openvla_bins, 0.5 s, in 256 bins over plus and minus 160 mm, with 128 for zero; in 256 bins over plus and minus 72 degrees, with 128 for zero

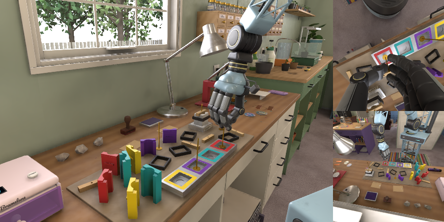R 204 38 825, -16 95 26, -90 -3 -44, 0, tips 0 -13 176, 30 5 177, 0 10 179, -30 5 177. Camera 415, 1 -95 -32

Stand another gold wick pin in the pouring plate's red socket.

128 131 129 128 128 128 0 128 128 128 128 128 128 128 128 128 128 128 128
